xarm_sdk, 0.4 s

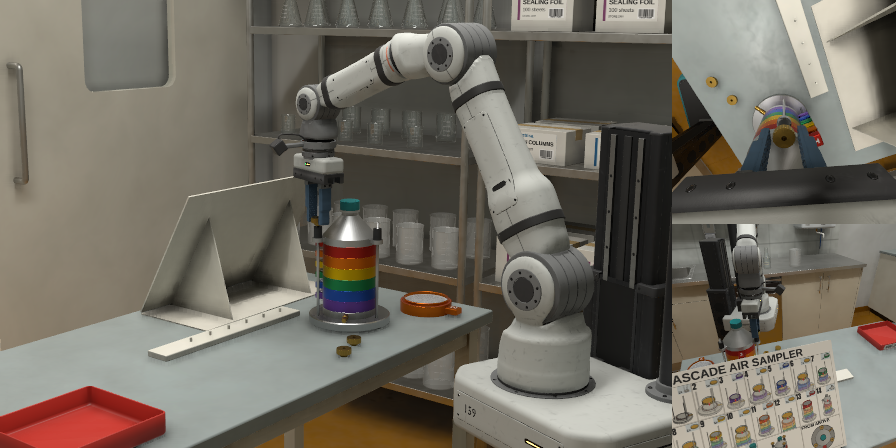R 167 -544 221, 0 0 -100, 6 -100 0, 33. Base. Camera 1144 1181 621, -50 -84 -20, -86 51 0
arm.set_servo_cartesian([166.5, -543.5, 220.9, 179.9, -0.2, 3.3])
arm.set_gripper_position(253)
base.move(0.0, 0.0, 0.0)

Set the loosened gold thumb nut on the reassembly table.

arm.set_servo_cartesian([166.0, -543.5, 220.7, 180.3, 0.0, -52.6])
